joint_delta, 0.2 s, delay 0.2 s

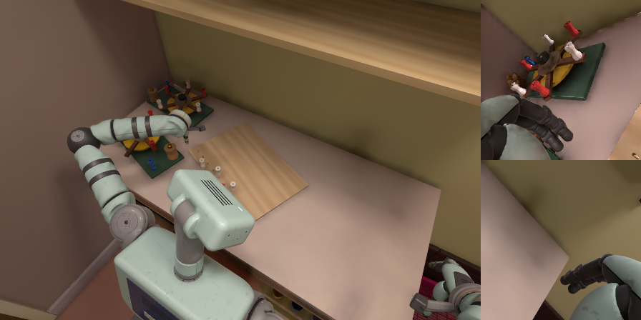R joints -66 89 133 103 156 -124 59, 325 -457 332, 0 0 -100, 100 0 0, 81, tips 13 -10 103, 18 89 104, 3 90 105. L joints 125 99 -96 122 108 -111 135, 519 378 122, 2 0 -100, -63 -78 -1, 32, tips 12 -17 104, 20 -62 106, 5 -62 105. Torso joints 111. Base. Camera 25 -220 919, 51 35 -79, 53 -84 -3

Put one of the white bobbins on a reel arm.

R500500500501500500500500 L515392485562565438694500t500499500i500500500m500500500
